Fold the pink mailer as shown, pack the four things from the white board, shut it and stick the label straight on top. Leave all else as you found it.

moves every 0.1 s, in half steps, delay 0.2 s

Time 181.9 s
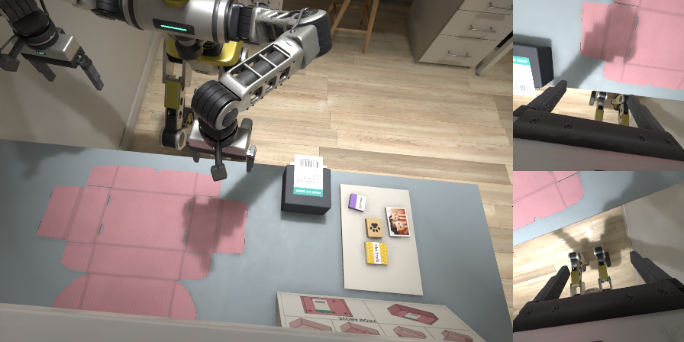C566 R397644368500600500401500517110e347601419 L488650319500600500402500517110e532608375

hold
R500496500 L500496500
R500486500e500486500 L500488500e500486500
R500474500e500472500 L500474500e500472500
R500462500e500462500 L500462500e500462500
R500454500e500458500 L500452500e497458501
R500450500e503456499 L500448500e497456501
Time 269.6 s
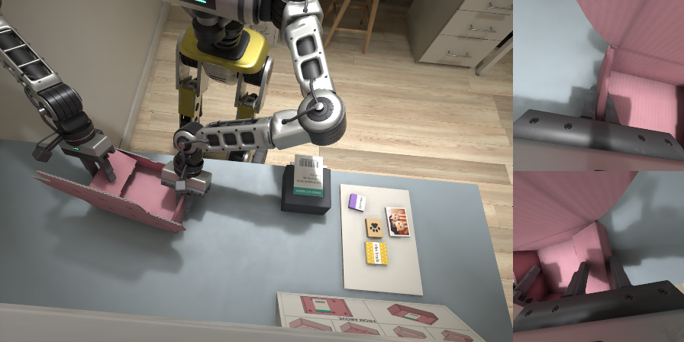C566 R411676318502592460406515529035e361601388 L461686300483581444404500529009e537614328

R492538495479502525500
R492540495476500518500
R492528497484500511500
R491512499491502506480
R483506504500502512500e506494494
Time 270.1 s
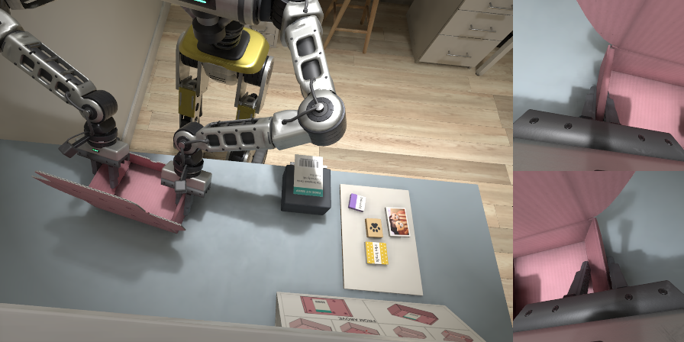C566 R409683317483582445405501530031e365605383 L460686300483581445404500529009e537614328

R486504503505500515492
R486504503506502513492
R486504503503502509494
R489504502502504508495
R490506501502504508495
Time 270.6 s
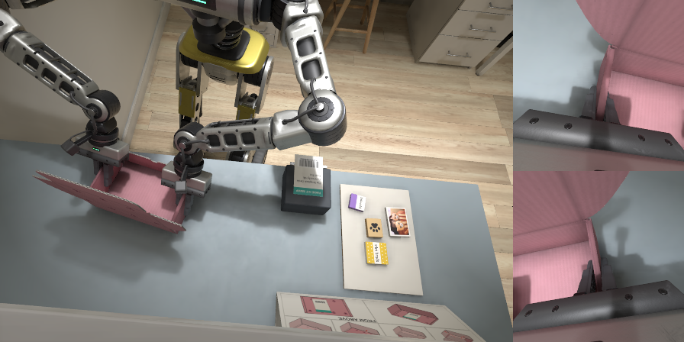C566 R407683318480581445404496529010e366604383 L460686300483581445405500530009e537614328

R491504499502504508495
R491504499503504509495
R491504499503504509500
hold
R491506499
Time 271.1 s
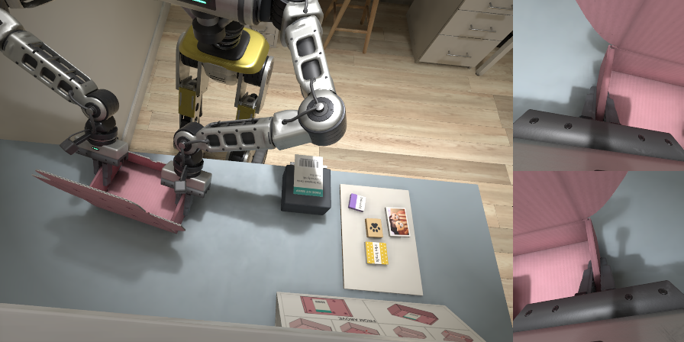C566 R407683318480581445404496529008e365604383 L460686300482581445405500530009e537615328

hold
hold
R491516499503504509508
R491528499
R493534500503504509508
R493544500
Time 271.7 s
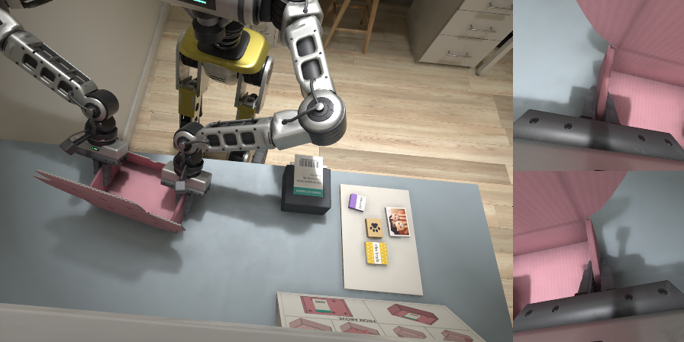C566 R407683318479581445404495529010e365605383 L460686300483581445405500530009e537615328

R493546503504502505508
R493548503
R494546501502502504508
hold
hold
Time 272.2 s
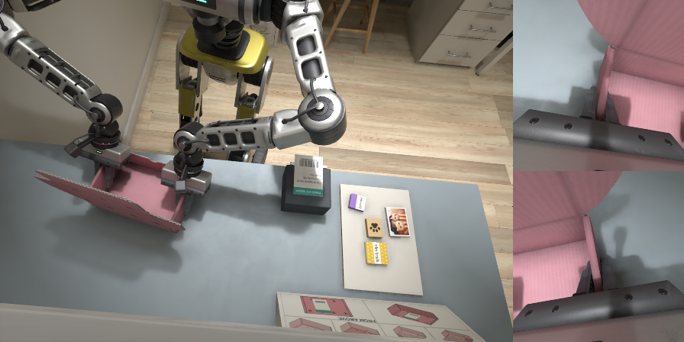C566 R407686318478581446405494530013e366607382 L460686300483581445404500529009e537615328

R493538500498502506510
R493538500498502506505
R494538498
hold
hold
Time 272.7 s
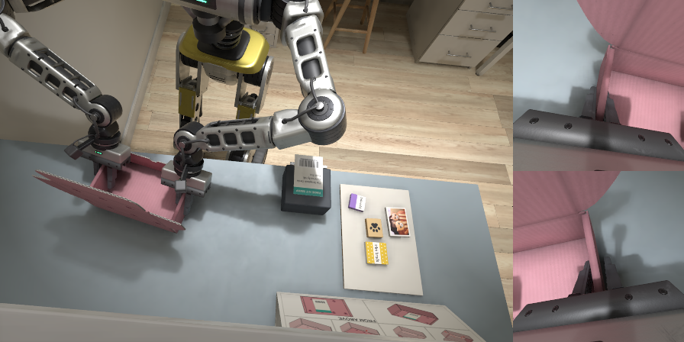C566 R407687318478582448405493529017e366607382 L460686300483581445404500529009e537615328

hold
hold
R495524497493502500504
R497512498492502497509e495506504
R498500496492502495500
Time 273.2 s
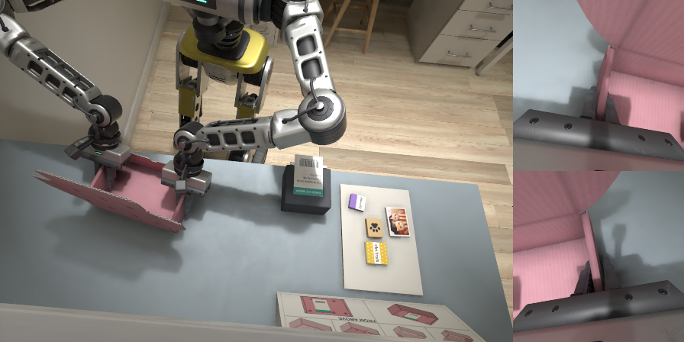C566 R407687318478583448405494529017e366607382 L460686300483581445404500529009e537615328

R499492497492502495500 L500502500
R512492496493498496500 L514502504499498502500
R527496499496494500500 L530502510499496502500
R536498500497494501500 L539502513498494499500
R536500500497494501500 L542502513498492499500
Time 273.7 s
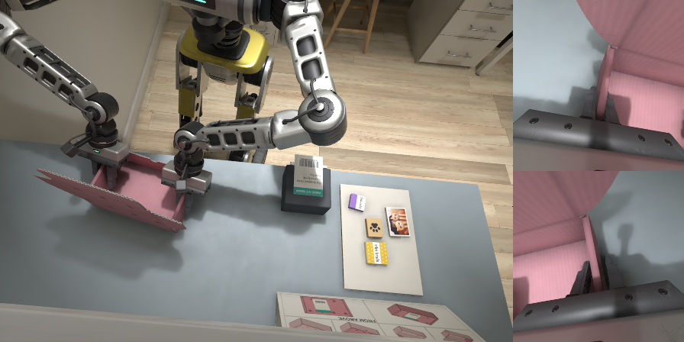C566 R409685317484582445404500529026e365607383 L462686301483581444404499528009e539614328

R533502500500494500500 L539504513
R535500501500494500500e518496483 L539504513499494502500
R536500500500494500500 L542504513500492500500
R536500500500492500500 L542504513498492499500
R535502501500492500500 L541504514498494499500
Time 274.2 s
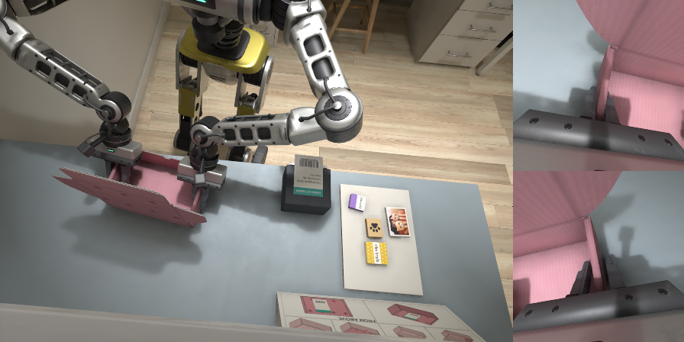C566 R418685318486581443403500523026e370607378 L472686305486581444403499523009e548615331

R535500501500492500500 L541504514500494500500
R536500500500494500500 L542504513499492502500e530498512
R536502500500494500500 L541504514498492499500e528498511
R535502501500494500500 L541504514498494499500e527498513
R533500500500494500500 L537504512498494499500
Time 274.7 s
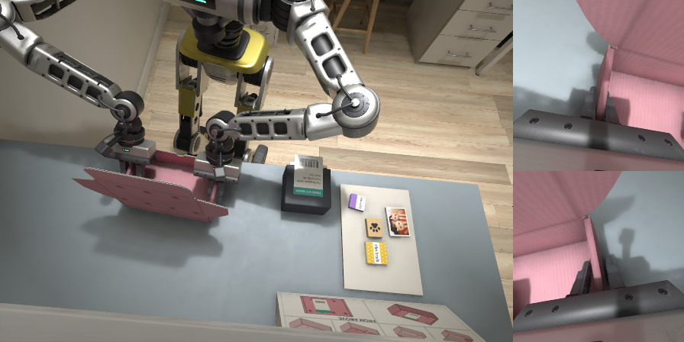C566 R428685318490581442401500517026e375608374 L483686308490581443401499516009e556614334

R522502500 L524504506
R507502500500498500500
R500500500 L503504499
hold
hold
